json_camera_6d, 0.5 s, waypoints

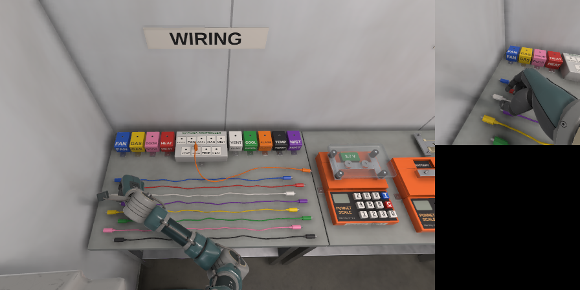R -352 171 903, -60 44 67, -1 -84 54, 13, tips 15 27 124, 15 67 125, 6 43 74, -10 40 66, -21 39 60. Base. Camera 910, 1 -54 -84
{"arm": {"position": [-0.352, 0.171, 0.903], "rotation": [-0.803, -0.316, -0.505, -0.011, -0.840, 0.543], "gripper": 0.013, "thumb": [0.015, 0.027, 0.124], "index": [0.015, 0.067, 0.125], "middle": [0.006, 0.043, 0.074], "ring": [-0.010, 0.040, 0.066], "little": [-0.021, 0.039, 0.060]}, "base": [0.000, 0.000, 0.000]}

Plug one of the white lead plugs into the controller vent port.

{"arm": {"position": [-0.379, 0.192, 0.944], "rotation": [-0.807, -0.315, -0.500, -0.011, -0.838, 0.545], "gripper": 0.013, "thumb": [0.015, 0.027, 0.124], "index": [0.015, 0.067, 0.125], "middle": [0.006, 0.043, 0.074], "ring": [-0.010, 0.040, 0.066], "little": [-0.021, 0.039, 0.060]}, "base": [0.000, 0.000, 0.000]}
